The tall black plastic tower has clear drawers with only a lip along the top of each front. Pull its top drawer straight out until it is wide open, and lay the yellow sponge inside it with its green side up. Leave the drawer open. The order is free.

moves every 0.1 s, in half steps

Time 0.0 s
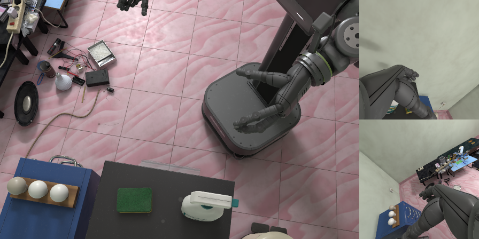C569 R473671391463547420430542557081t513490603i518589604m503590605r489590602l476588586e499620483 L530626306407535510509494599081t513510603i518411604m503411605r489410602l476412586e645612306

R501498502 L501498502
R504510491496500497500t500506501i500494501m500494500r500494500l500496502
R510526472491500491500t500511501i500489501m500488500r500488500l500491504
R517550448483500482500t500511501i500487501m500488500r500488500
R524570426475498475500t500505500i500498500m500501500r500495500 L503500501
R527586411471498470500t500511500i500496500m500499500r500495500l500496502
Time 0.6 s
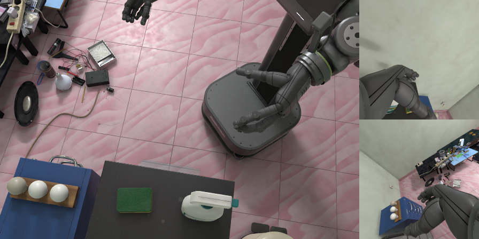C569 R474675387465544417432549555064t513500605i518577606m503578605r490578602l476580589e496623477 L530626307407535510509494599081t513510603i518411604m503411605r489410602l476412586e645612306

R530594404468498470500t500502500i500498500m500496500r500498500e462556416
R531596402467498468500t500502500i500497500m500495500r500497500e465564414
R533596401467498468500i500498500m500495500e471568416
R535596400466496466500t500511500i500496500m500499500
R535598400468496465500t501523498i500490500m500496500
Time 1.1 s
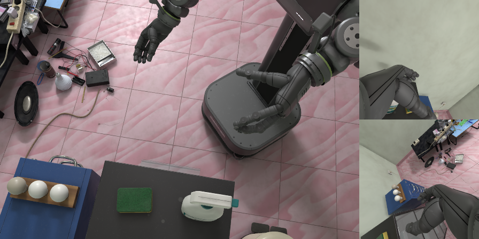C569 R480694365475531408445574540055t513507605i518573606m503575605r490575602l476576591e490635461 L530626306407535510509494599081t513510603i518411604m503411605r489410602l476412586e645612306

R533598401468496465500t500502500i500499500m500498500
R533600401468498465500t500490500i500503500m500499500
R533598401466498466500e502612428
R532598399466498466500e511612431
R532598399467498468500e520618432
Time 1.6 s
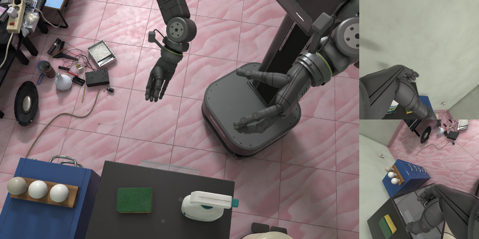C569 R486712345482515403464591521055t513506605i518573606m503573605r490574602l476576591e488655447 L530626306407535510509494599081t513510603i518411604m503411605r489410602l476412586e645612306

R533600401467498468500e530622434
R535598400467498468500e544640442
R535598400466498466500e566668453
R530594404469498467500e584672457
R527590415471498470500e593654457
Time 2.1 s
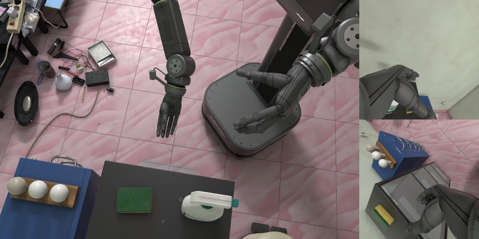C569 R493730324485498401485599500055t513505605i518573606m503573605r490574602l476576591e497682436 L530626306407535510509494599081t513510603i518411604m503411605r489410602l476412586e645612306

R522578431475500475500e589616455
R518564445480500479500e577584454
R514544463486502487500e557552463
R507526480e535530477
hold
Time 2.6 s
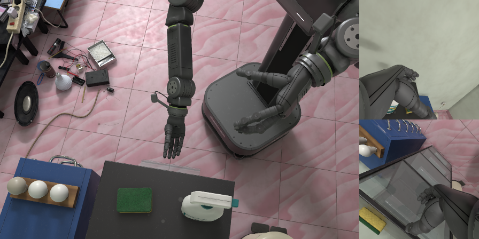C569 R496742313484487402497599487055t513505605i518573606m503573605r490574602l476576591e510698428 L530626306407535510509494599081t513510603i518411604m503411605r489410602l476412586e645612306

R502504499497500499500
hold
hold
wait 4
R500496504
hold
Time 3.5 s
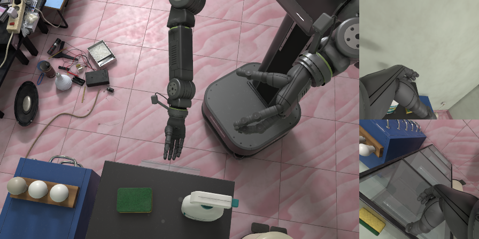C569 R496742313484486402498599486055t513505605i518573606m503573605r490574602l476576591e511699428 L530626306407535510509494599081t513510603i518411604m503411605r489410602l476412586e645612306

hold
hold
R500496500i500501500m500499500l500499500
R497492481t500504500i500497500m500495500r500495500l500494500
R494486460l500494500e513480452 L504500503
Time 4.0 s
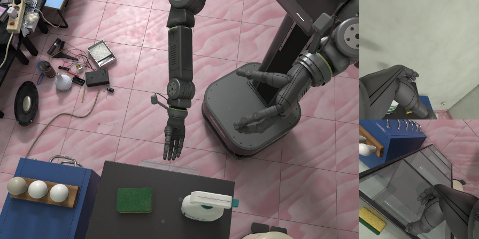C569 R496742312484486402498599486052t513507605i518572606m503570605r490572602l477572592e511699427 L530626306407535510509494599081t513510603i518411604m503411605r489410602l476412586e645612306

R492486447t500504500m500495500r500495500l500494500e519476438 L519514492497506506500
R493488449t500504500i500496500m500495500r500495500l500494500e522476436 L538532482494512514500
R494490460t500504500m500495500r500495500l500494500e520480448 L557558474491520521500
R498494471t500504500i500496500m500495500r500495500l500494500e515482460 L565576474491524525500
Rt500504500i500495500m500495500r500495500l500494500e511486474 L553598485494528523500e534816484
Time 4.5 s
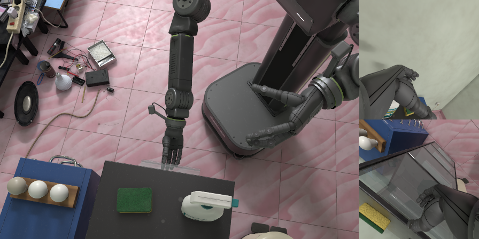C569 R494740303484486402498599486040t513512605i518567606m503563605r490564602l477563591e514695417 L539634302405526518519500598081t513510603i518411604m503411605r489410602l476412586e654636299

R499496494t500504500i500495500m500495500r500495500l500494500 L531616504498532517500e518784520
Rt500504500i500494500m500495500r500495500l500495500 L496624522503530505500
Rt500505500i500494500m500495500r500495500l500495500 L466622539505528493500
R500498504t500505500i500493500m500495500r500495500l500495500 L445604545507522483500e474490485
Rt500505500i500493500m500494500r500495500l500495500 L438586540507514478500e446490472
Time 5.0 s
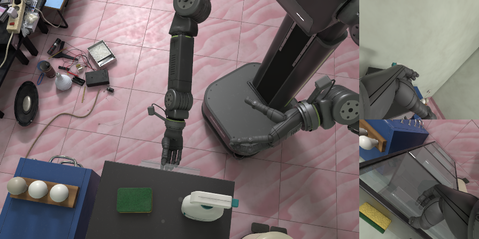C569 R494740303484486402498599486024t513519605i518557606m504555606r490557602l476555592e515694416 L535657307410525537537498593081t513510603i518411604m503411605r489410602l476412586e654669301

Rt500505500i500493500m500494500r500495500l501500500 L436568532505508475500
Rt500506500i500493500m500494500r500494500l501501500 L430562531504506473500
Rt499506500i500493500m500494500r500494500 L412564536503506467500
R502496508t499501499i500498499m500494499r500499499 L396570540502504461500
R503498519t500503499i500495498m500499499r500498499 L382574538499504455500
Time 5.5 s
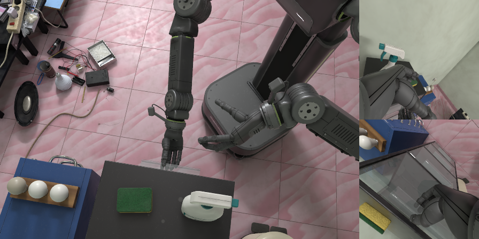C569 R494740302484486402498599486014t513523605i518552606m503548606r489553603l477556592e515694416 L520671312418541540538487591081t513510603i518411604m503410605r489410602l476412586e634679297

R506498537t501510497i500492497m500499498r500497499 L378576531496500454500e329530503
R511498562t501516496i499489497m500497498r500497499l500499500 L377576520491498453500e342490501
R515496592t502520494i499487496m500495498r500496498e481552605 L380578505486494453500e355460501
R521496620e488564634 L385580489483490455500e365442502
R523496640500498500500l500499500e503572653 L392582467477484458500e375432508
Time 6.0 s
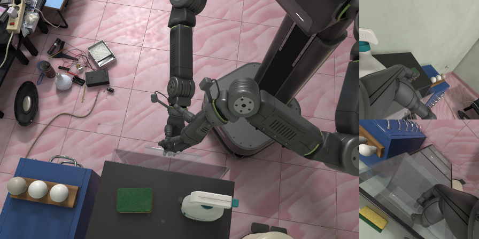C569 R496740316483486402498599486011t513525605i518550606m503547605r489552602l477556592e512701430 L497687314434566536532482593081t513510603i518411604m503410605r489410602l476412586e604679297

R524496651r501497499e518570661 L401582446474480460500e383428515
R524496655e534562661 L412580429469478462500e390426523
R525496657e548552658 L423576416466476466500e395430529
R525496657e551538654 L436574405462474471500e402436537
R525498657e555524650 L446572395460474476500e406450546
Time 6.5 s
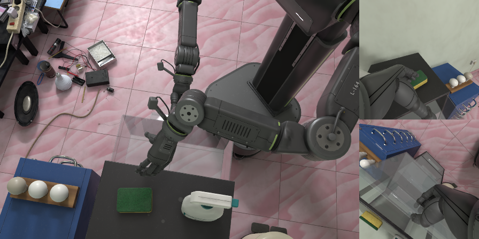C569 R501740344484487402498599487011t513525605i518551606m503547605r490552602l477556592e519713460 L480704300449585512516496599081t513510603i518411604m503410605r489410602l476412586e583666301

R524498651e559512643 L458568391460472481500e412466552
R524498642e551496634 L468562390462474484500e419488557
R522496626e546488616 L477554397464476488500
R517496604e535482595 L484546411468480492500
R513496579 L491536432477484494500
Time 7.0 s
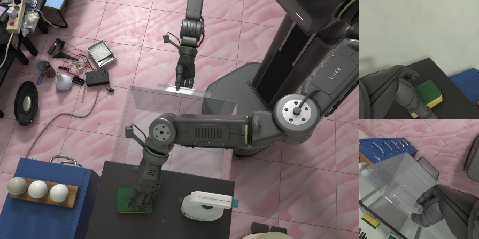C569 R505740369484486402498599486011t513525605i518551606m503547605r490552602l477556592e529713485 L474715280458590484502518598081t513510603i518411604m503410605r489410602l476412586e568663311

R510498556 L498524458485490497500
R508498536 L504514478
hold
L505502497498498501500
hold
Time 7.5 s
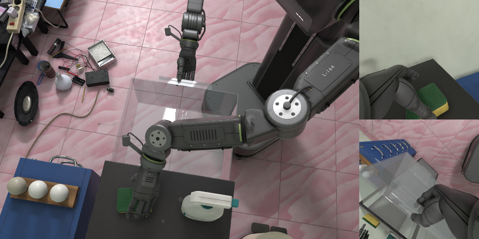C569 R506740375484486402498599486011t513526604i518551606m503547605r490552602l477556592e531711492 L474718276460589478499523597081t513510603i518411604m503410605r489410602l476412586e565665315

hold
L503498501
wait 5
L506496503
hold
hold
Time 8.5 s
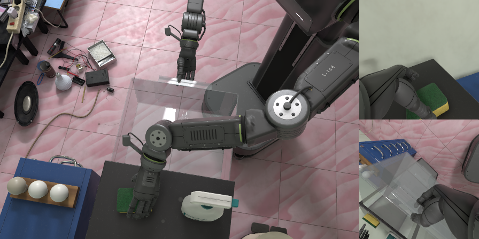C569 R506740375484486402498599486011t513525604i518551606m503547605r490552602l477556592e531711492 L474718276460589478499523597081t513510603i518411604m503410605r489410602l476412586e565665315

hold
hold
R502500504t501511497i499492498m500498499r500498500 L508518498500498500500
R503504505t500502500i500499500m500499500r500499500l500499500 L512540496500496500500
R501506506t500499500i500501500m500501500r500501500l500501500 L512552496
R502506508t500499500m500501500r500502500l500502500 L508548498
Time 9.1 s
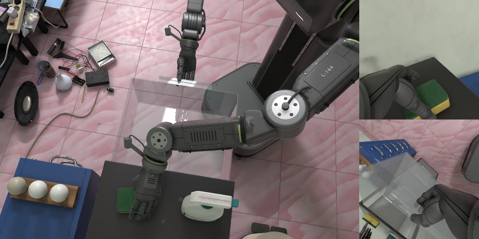C569 R506740375484486402498599486014t513523605i518552606m503548605r490553603l477556592e531711492 L475722275460589478498523597081t513510603i518411604m503410605r489410602l476412586e565668316

Rt500499499i500502499m500502499l500503500 L504530500
Rt500499499m500503499r500503500l500504500 L504516500
Rt500495499i500508499m500508499r500507499l500507500
Rt500489500i500512500m500515500r500508500l500511500
Rt500483499i500516500m501520499r500513500l500515500
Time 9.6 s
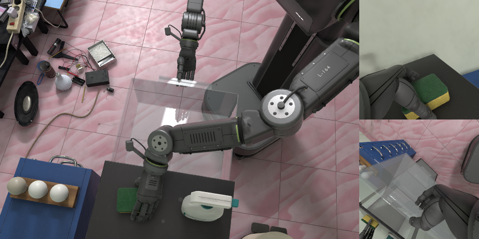C569 R506741376484486402498599487030t513516604i518560605m503557605r490560602l477565592e531711492 L475726275460589477497523597081t513510603i518411604m503410605r489410602l476412586e564670317

Rt500483500i500517500m501519500r500517500l500515498
Rt500484500i500517500m500518500r500516500l500513496
Rt500485499i500515500m500516501r500519499l500510495
R504498498i500510499m500513500r500512500
Ri500507498m500508500r500507500l499505497
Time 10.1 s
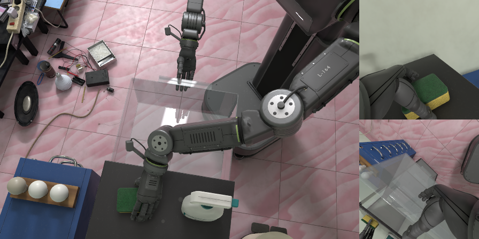C569 R506741376484486402498599487081t513491604i518586605m504586605r489586602l478582589e531711492 L475726275461589477497523597081t513510603i518411604m503410605r489410602l476412586e564670317

Rr500504500l499505497
R504500498l499505497
hold
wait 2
R506496520 L503500501t500498501i500502501m500503500r500503500l500502501
R507494539 Lt500492501i500508501m500508500r500508500l500506503
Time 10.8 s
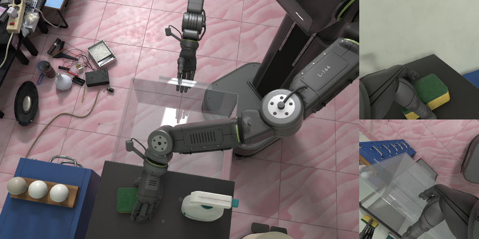C569 R506741376484486402498599486081t513490603i518585605m504589605r489590602l477585587e531711492 L475726275460589477497523597081t513510603i518411604m503411605r489411602l476413586e564670317

R512490564e522474554 Lt500489501i500512501m500512500r500512500l500508504
R513484579e525464568 L502500504t500488500i500512500m500512500r500512500
R517480591e522450579 Lt500498500i500499500m500501500r500505500l500505502
R515474592 Lt500492500i500503500m500502500r500505500l501506502
R515474578 L503498501t500485500i500508500m500504500r500505500l500507502
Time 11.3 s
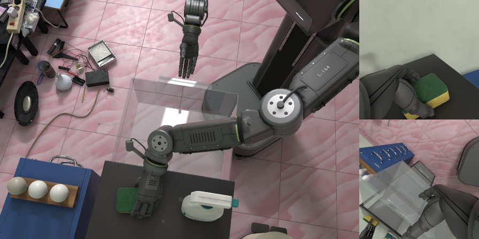C569 R508739390484487402498599487081t513490603i518585605m504589605r489590602l477585587e535703505 L475727275460589477497523597064t513499605i518421606m503422605r490424602l477423591e564670318

R512476560e514452552 L503494501t500483500i500510500
R508482536e512472530 L503478501i500508500m500505500r500505500l500504500
R506488520e509486516 L504458500t500488499i500507500m500505500r500506500l500504500
Re503496505 L504436500t500492499i500505500r500506500l500504500
L504424500t499495499r500506500l500504500
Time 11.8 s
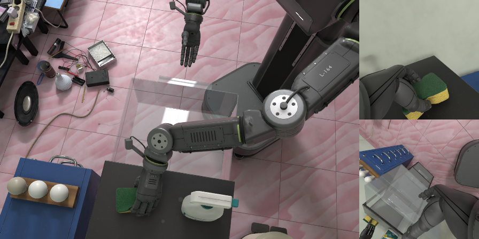C569 R509735398484486402498599487081t513490603i518585605m504589605r489590602l477585587e537697512 L475722275460589477497524597047t514488605i518430606m503428605r489430602l476430592e565668316

L503436501m500503500r500506500l500504500
Lt499497500i500502500
Lt499497500
Lt499497500
Lt499497500i500501500
